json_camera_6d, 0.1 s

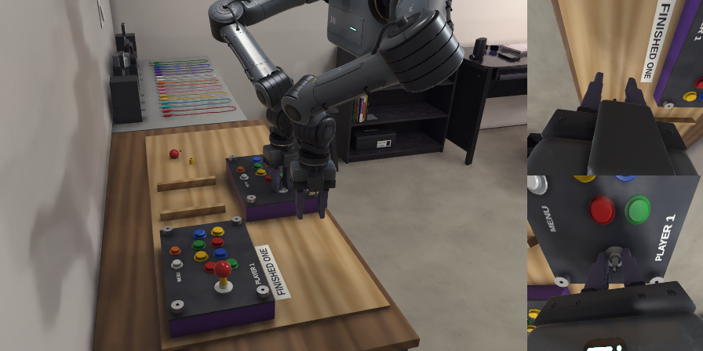R 50 27 1331, 0 88 47, 91 -19 37, 25. L 109 84 1087, 0 89 46, -100 4 -8, 40. Base. Camera 720, 0 -89 -46
{"right": {"position": [0.050, 0.027, 1.331], "rotation": [-0.412, -0.425, 0.806, 0.911, -0.191, 0.365], "gripper": 0.025}, "left": {"position": [0.109, 0.084, 1.087], "rotation": [0.085, 0.461, -0.883, -0.996, 0.040, -0.075], "gripper": 0.040}, "base": [0.000, 0.000, 0.000]}

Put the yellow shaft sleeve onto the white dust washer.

{"right": {"position": [0.048, -0.001, 1.319], "rotation": [-0.412, -0.425, 0.806, 0.911, -0.191, 0.365], "gripper": 0.025}, "left": {"position": [0.108, 0.084, 1.087], "rotation": [0.085, 0.461, -0.883, -0.996, 0.040, -0.076], "gripper": 0.040}, "base": [0.000, 0.000, 0.000]}
